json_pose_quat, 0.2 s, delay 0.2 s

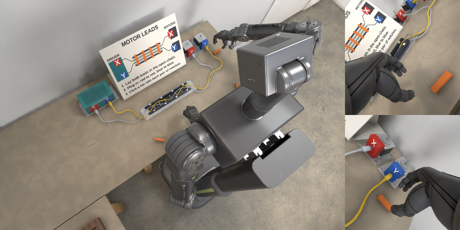R 491 -406 77, 1 -4 -100, 97 22 0, 40, tips 12 13 105, 20 65 106, 5 66 106, -8 33 55, -18 32 50. L 234 -9 64, 4 3 -100, -94 33 -3, 40, tips 13 -13 104, 20 -66 105, 6 -65 105, -9 -34 56, -18 -33 50. Base. Camera 11 350 1133, 25 -25 -94, -58 -81 6
{"right": {"position": [0.491, -0.406, 0.077], "rotation": [0.015, 0.623, 0.782, -0.013], "gripper": 0.040, "thumb": [0.012, 0.013, 0.105], "index": [0.020, 0.065, 0.106], "middle": [0.005, 0.066, 0.106], "ring": [-0.008, 0.033, 0.055], "little": [-0.018, 0.032, 0.050]}, "left": {"position": [0.234, -0.009, 0.064], "rotation": [0.027, -0.580, 0.814, -0.001], "gripper": 0.040, "thumb": [0.013, -0.013, 0.104], "index": [0.020, -0.066, 0.105], "middle": [0.006, -0.065, 0.105], "ring": [-0.009, -0.034, 0.056], "little": [-0.018, -0.033, 0.050]}, "base": [0.000, 0.000, 0.000]}

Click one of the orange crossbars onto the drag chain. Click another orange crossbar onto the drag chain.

{"right": {"position": [0.490, -0.412, 0.046], "rotation": [0.003, 0.698, 0.716, -0.001], "thumb": [0.012, 0.014, 0.105], "little": [-0.018, 0.033, 0.049]}, "left": {"position": [0.197, -0.051, 0.043], "rotation": [0.002, -0.651, 0.759, 0.001], "thumb": [0.013, -0.014, 0.104], "index": [0.021, -0.066, 0.105], "ring": [-0.009, -0.034, 0.055], "little": [-0.017, -0.033, 0.049]}}
